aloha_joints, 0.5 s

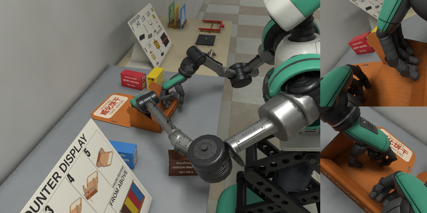R joints 39 24 -36 122 26 -100 48, 463 -54 39, -15 15 -98, 99 6 -14, 37, tips 15 22 124, 21 73 125, 4 75 126, -12 70 122, -27 74 109. L joints 69 35 -69 90 81 -41 -13, 565 -11 8, 4 -28 -96, -53 81 -25, 29, tips 16 -17 107, 16 -77 108, 6 -44 74, -10 -41 66, -21 -39 60. Torso joints 189. Base. Camera 271 911 683, 21 -81 -55, -97 -24 -1
[1.203, 0.619, -1.211, 1.577, 1.412, -0.709, -0.220, 0.30, 0.016, -0.017, 0.107, 0.016, -0.077, 0.108, 0.006, -0.044, 0.074, -0.010, -0.041, 0.066, -0.021, -0.039, 0.060, 0.679, 0.411, -0.625, 2.133, 0.453, -1.745, 0.833, 0.38, 0.015, 0.022, 0.124, 0.021, 0.073, 0.125, 0.004, 0.075, 0.126, -0.012, 0.070, 0.122, -0.027, 0.074, 0.109, 0.189, 0.000, 0.000, 0.000]

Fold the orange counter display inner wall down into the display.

[1.174, 0.610, -1.213, 1.551, 1.431, -0.680, -0.264, 0.35, 0.014, -0.012, 0.107, 0.016, -0.077, 0.107, 0.006, -0.044, 0.074, -0.010, -0.041, 0.066, -0.021, -0.039, 0.060, 0.672, 0.409, -0.618, 2.080, 0.475, -1.723, 0.814, 0.31, 0.015, 0.030, 0.124, 0.021, 0.073, 0.126, 0.004, 0.074, 0.126, -0.012, 0.068, 0.122, -0.028, 0.064, 0.109, 0.187, 0.000, 0.000, 0.000]
